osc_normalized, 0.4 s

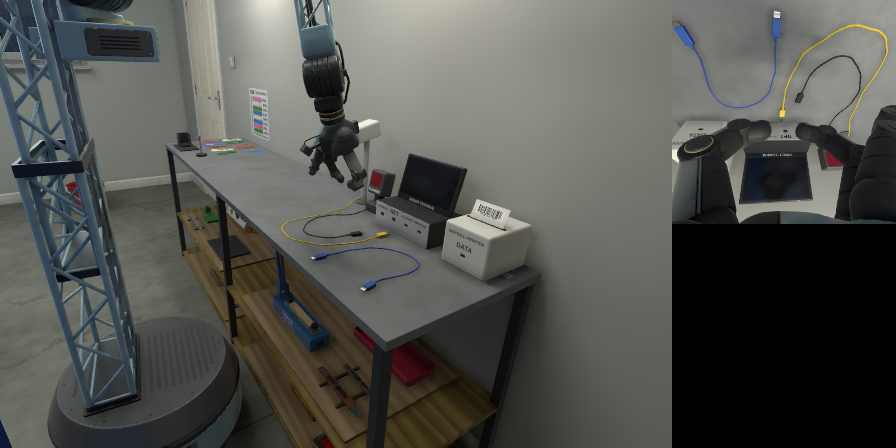R 568 -380 196, 30 11 -95, -13 99 7, 29, tips 0 -28 159, 30 123 159, 0 25 160, -30 123 159. Camera 109 -1228 480, 42 82 -38, 90 -44 2

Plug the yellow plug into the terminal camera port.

[0.483, 0.130, -0.122, 0.021, -0.049, 0.022, 0.63, 0.000, 0.000, 0.000, 0.000, 0.000, 0.000, 0.000, 0.000, 0.000, 0.000, 0.000, 0.000]
